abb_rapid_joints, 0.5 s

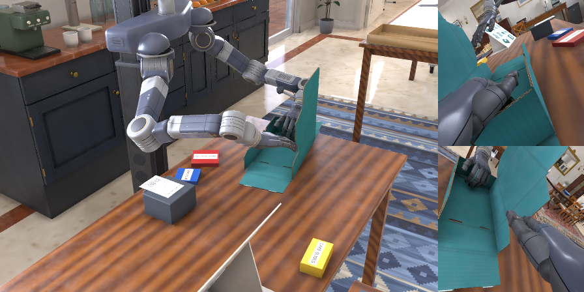R joints 68 69 -65 68 105 -81 -64, 524 -360 868, 11 17 -98, 52 83 20, 28, tips 62 100 76, 26 139 101, 4 148 108, -17 140 102, -38 116 92. L joints 29 54 -68 61 109 -71 -68, 502 7 770, -18 -41 -89, -10 91 -40, 0, tips 60 -93 84, 23 -58 116, 5 -61 121, -12 -57 115, -31 -56 103. Torso joints 461. Base. Camera 820 -1569 1596, -31 82 -48, 94 34 -3
T_ROB_R: MoveAbsJ [68.3,69.0,-65.5,68.4,104.7,-81.4,-64.1], vmax, fine, tool0;
T_ROB_R: g_MoveTo 28.3;
T_ROB_R: Set_thumb [62.2,100.2,75.6];
T_ROB_R: Set_index [26.2,139.5,101.4];
T_ROB_R: Set_middle [3.9,147.6,108.0];
T_ROB_R: Set_ring [-17.5,140.2,102.0];
T_ROB_R: Set_little [-38.4,115.9,92.0];
T_ROB_L: MoveAbsJ [28.9,53.6,-68.4,61.3,109.1,-71.5,-67.7], vmax, fine, tool0;
T_ROB_L: g_MoveTo 0.0;
T_ROB_L: Set_thumb [59.9,-93.4,83.9];
T_ROB_L: Set_index [22.6,-58.1,115.9];
T_ROB_L: Set_middle [5.4,-60.7,120.7];
T_ROB_L: Set_ring [-11.7,-56.7,115.1];
T_ROB_L: Set_little [-31.5,-55.7,103.3];
Set_torso [460.6];
Set_base [0.0,0.0,0.0];

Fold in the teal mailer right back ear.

T_ROB_R: MoveAbsJ [68.1,69.1,-65.5,68.0,104.7,-81.4,-64.1], vmax, fine, tool0;
T_ROB_R: g_MoveTo 0.0;
T_ROB_R: Set_thumb [37.7,80.3,94.7];
T_ROB_R: Set_index [29.4,114.6,118.6];
T_ROB_R: Set_middle [5.2,40.0,74.4];
T_ROB_R: Set_ring [-9.7,35.4,78.4];
T_ROB_R: Set_little [-24.3,40.1,83.7];
T_ROB_L: MoveAbsJ [28.0,53.1,-69.0,59.3,108.7,-71.7,-68.0], vmax, fine, tool0;
T_ROB_L: Set_thumb [59.9,-93.3,84.0];
T_ROB_L: Set_index [22.6,-57.5,115.8];
T_ROB_L: Set_middle [5.2,-60.2,122.5];
T_ROB_L: Set_ring [-11.8,-55.7,116.7];
T_ROB_L: Set_little [-31.5,-56.2,103.2];
Set_torso [459.6];
Set_base [-0.1,0.0,0.0];
